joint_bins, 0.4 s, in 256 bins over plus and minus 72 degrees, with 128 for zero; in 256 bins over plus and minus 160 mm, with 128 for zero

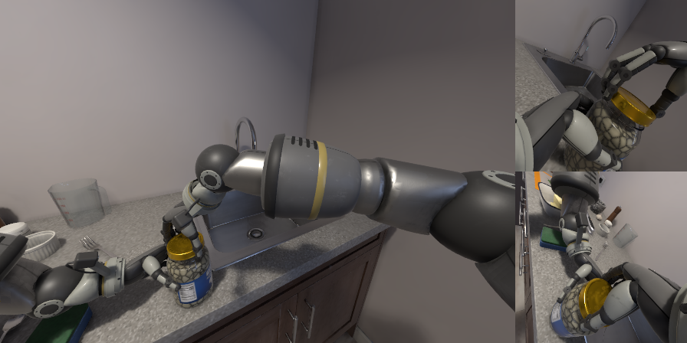R joints 123 -2 -86 93 90 -57 15, 500 251 132, 0 0 -100, 13 99 0, 63, tips 15 1 106, 18 76 106, 3 77 105, -10 73 103, -23 75 91. L joints 20 113 -41 132 -104 -36 -96, 505 257 74, 20 -95 -25, -98 -21 3, 77, tips 9 7 103, 15 -84 106, 2 -81 105, -11 -80 102, -23 -80 90. Torso joints 169. Camera 281 28 393, 90 28 -34, 30 -95 0

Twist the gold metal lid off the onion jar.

124 119 130 98 177 109 32 152 127 128 128 128 128 128 128 128 128 128 128 128 128 128 128 128 128 128 128 128 128 128 197 128 128 128 128 128 128 128 128 128 128 128 128 128 128 128 129
